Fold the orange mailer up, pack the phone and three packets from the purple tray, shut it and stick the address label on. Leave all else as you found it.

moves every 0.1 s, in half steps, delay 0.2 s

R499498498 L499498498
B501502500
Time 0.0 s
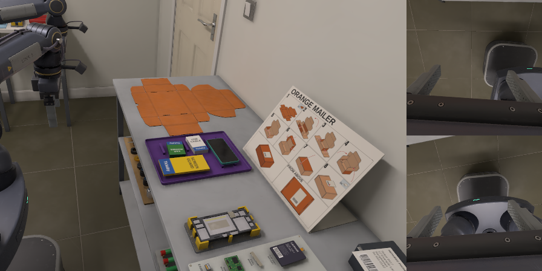C533 R402631459500600500529500404110e385579383 L380627535500600500529500404110e313581495

B503508501
B505518501
B508527502
R497500503 B511535502
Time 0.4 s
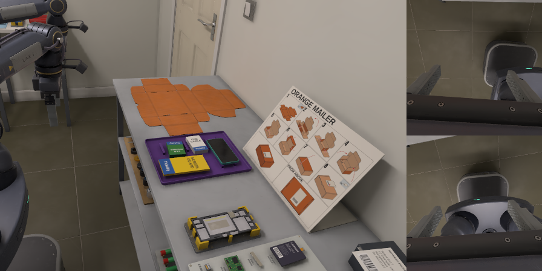C533 R402631460500600500529500404110e385579384 L380627537500600500529500404110e314581497

L498500501 B513542503
B516551503
B517556504
B519562505
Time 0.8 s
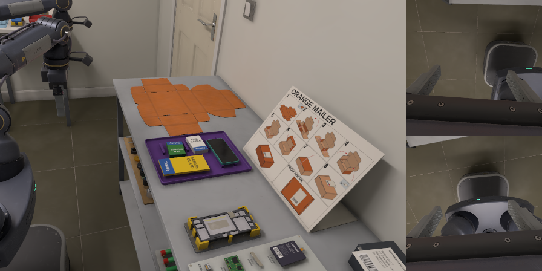C533 R401631477500600500530500405110e385579398 L379627553500600500530500405110e313581511

B520565505
B521568505
B522570505
B522570505
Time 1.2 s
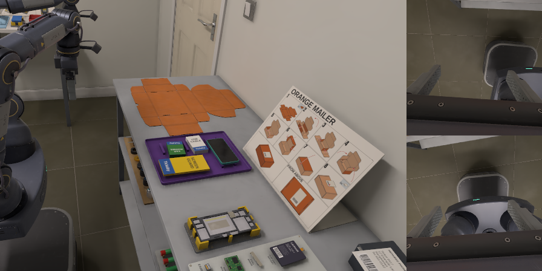C533 R401631505500600500531500405110e386579425 L377627581500600500531500405110e312581536

B522571505
B520567504
B520565504
B519561504
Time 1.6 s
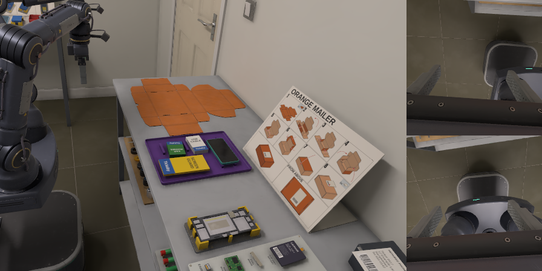C533 R399631536500600500533500406110e386579456 L375627612500600500533500406110e310581566

B517555504
B515549504
B513542503
B511534502
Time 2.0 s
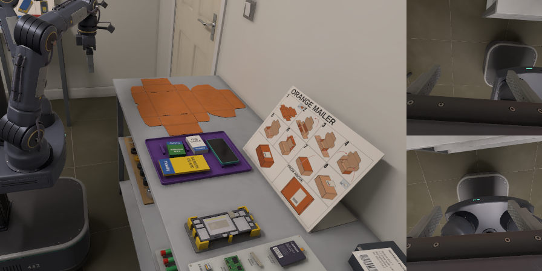C533 R398631562500600500534500406110e385579482 L372627638500600500534500406110e308581592

B508524502
B505516501
hold
hold
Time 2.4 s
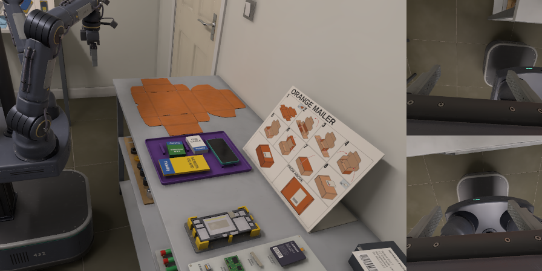C533 R397631576500600500534500406110e385579498 L371627651500600500534500406110e307581607

hold
hold
hold
R532506489501500498493 L526506497501500498493
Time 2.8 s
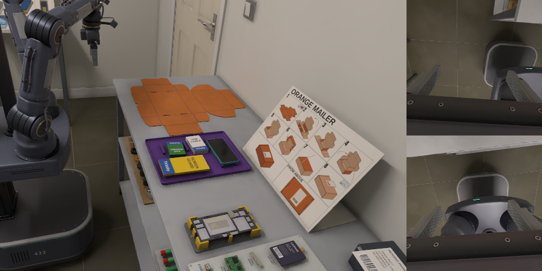C533 R397631576500600500534500406110e385579500 L371627652500600500534500406110e307581609

R570514475503500495482 L557514494503500495483
R603522466502500493500 L588524493502500493500
R615524464504500491472 L600528494504500491472
R622526462504500491500 L607530494504500491500
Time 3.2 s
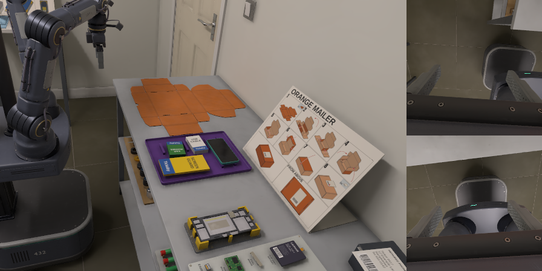C533 R406633574502600501534500406110e386579498 L379629651502600501534500406103e310581611

R626526459504500491479 L610528493504500491489
R624528460504500491500 L612530492504500491500
R624526462504500491490 L612530492505500490489
R622526462504500491500 L608528493505500490500
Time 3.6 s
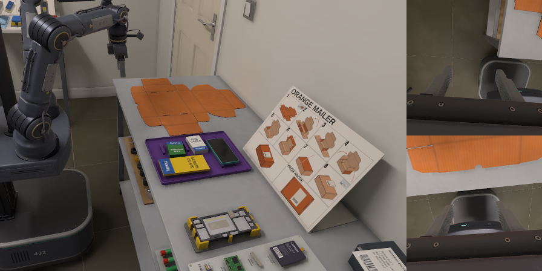C533 R431638566508600503535500406071e390581495 L401636650508600502534500406071e322581618

R624526462504500491489 L609528495503500489489
R622526462505500488500 L609530495503500489500
R622524462505500488489 L609530495505500490490
R624526462504500491500 L610530493505500490500
